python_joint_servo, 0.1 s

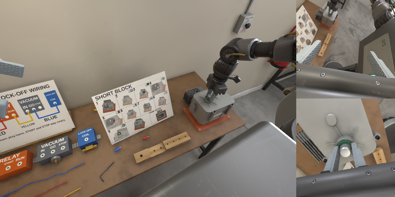R joints 93 71 -122 89 -61 1 36, 420 -584 194, 1 -1 -100, -95 33 -1, 28. L joints 96 39 -38 132 -65 35 -46, 328 72 664, -13 -82 -56, -97 -2 26, 110. Torso joints 911. Base. Camera 114 -33 802, 57 -30 -77, -47 -88 0
right.servo_j([1.627, 1.247, -2.123, 1.547, -1.070, 0.025, 0.635])
right.gripper.move(0.028)
left.servo_j([1.676, 0.674, -0.661, 2.296, -1.132, 0.604, -0.811])
left.gripper.move(0.110)
torso.move(0.911)
base.move(0.000, 0.000, 0.000)

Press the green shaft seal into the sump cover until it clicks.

right.servo_j([1.637, 1.261, -2.115, 1.571, -1.084, 0.017, 0.642])
right.gripper.move(0.029)
left.servo_j([1.680, 0.676, -0.658, 2.295, -1.131, 0.608, -0.808])
base.move(0.000, 0.000, 0.001)
